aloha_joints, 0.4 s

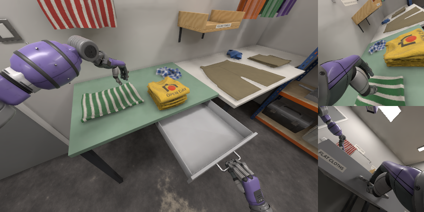R joints -4 41 -13 81 26 70 9, 337 -315 719, 91 29 -31, 29 9 95, 0, tips 15 40 124, 20 53 124, 8 52 126, -13 61 123. L joints 110 42 -71 77 73 -58 9, 683 191 947, 8 -4 -100, -90 42 -9, 29, tips 15 -25 124, 21 -69 125, 4 -69 125, -12 -69 122. Torso joints 367. Base. Head 0 45. Camera 186 0 1248, 71 0 -71, 0 -100 0
[1.916, 0.740, -1.234, 1.343, 1.278, -1.010, 0.153, 0.30, 0.015, -0.025, 0.124, 0.021, -0.069, 0.125, 0.004, -0.069, 0.125, -0.012, -0.069, 0.122, -0.063, 0.711, -0.219, 1.408, 0.449, 1.215, 0.154, 0.00, 0.015, 0.040, 0.124, 0.020, 0.053, 0.124, 0.008, 0.052, 0.126, -0.013, 0.061, 0.123, 0.367, 0.000, 0.000, 0.000, -0.001, 0.784]

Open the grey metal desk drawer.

[1.916, 0.740, -1.234, 1.343, 1.278, -1.010, 0.153, 0.30, 0.015, -0.025, 0.124, 0.021, -0.069, 0.126, 0.004, -0.069, 0.125, -0.012, -0.069, 0.122, -0.065, 0.710, -0.218, 1.408, 0.449, 1.216, 0.153, 0.37, 0.015, 0.021, 0.124, 0.021, 0.072, 0.125, 0.006, 0.071, 0.126, -0.012, 0.072, 0.121, 0.367, 0.000, 0.000, 0.000, -0.002, 0.783]
